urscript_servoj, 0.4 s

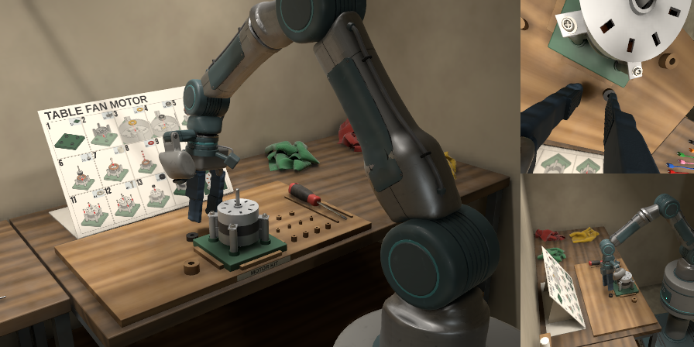R joints -6 31 97 14 55 -18, 579 105 67, -6 19 -98, -28 94 20, 40. Torso joints 52. Base. Camera -441 611 579, 78 -51 -35, -56 -83 -2
servoj([-0.1026, 0.5329, 1.6875, 0.2359, 0.9684, -0.3218])
rq_move(142)
set_torso([0.052])
set_base([0.000, 0.000, 0.0000])

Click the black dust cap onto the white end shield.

servoj([-0.1307, 0.5417, 1.6930, 0.2674, 0.9545, -0.3328])
